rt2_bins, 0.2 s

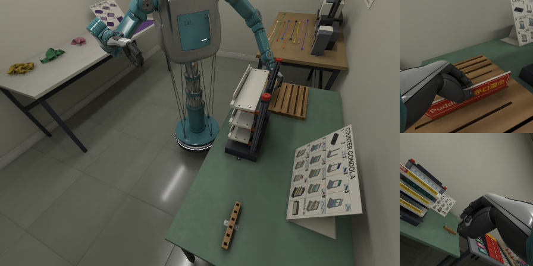R 392 -396 1228, 44 25 -86, 75 43 50, 19, tips 15 30 125, 24 64 126, 6 64 125. L 392 476 815, 33 -38 -87, -76 -65 0, 1, tips 15 -38 124, 24 -53 125, 6 -54 125. Base. Camera 1213 -452 1600, -63 25 -74, 42 91 -5

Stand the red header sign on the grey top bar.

0 128 128 128 128 128 128 201 128 128 128 128 128 128 128 128 128 128 128 143 128 128 128 255 128 128 128 128 128 128 128 128 128 128 128 128
